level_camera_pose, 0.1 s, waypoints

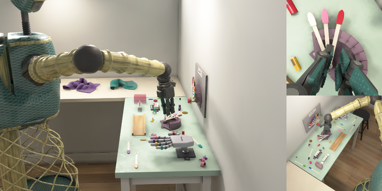R 125 601 1599, 14 99 9, 56 0 -83, 15. Camera 677, -1 31 95, 100 2 0
R531650650514599509556500417015

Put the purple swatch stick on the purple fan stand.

R518646634517598502512500401036
